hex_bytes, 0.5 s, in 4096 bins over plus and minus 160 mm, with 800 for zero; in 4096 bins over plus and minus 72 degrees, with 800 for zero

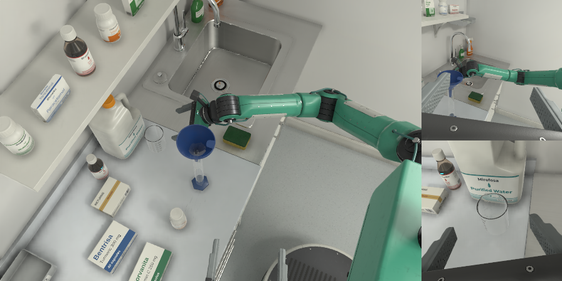R -137 1070 658, -82 57 8, 9 -1 100, 100. L 55 685 144, 14 16 98, 99 4 -14, 110. Camera 1241, -2 87 48, 100 2 0

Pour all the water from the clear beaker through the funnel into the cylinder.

done
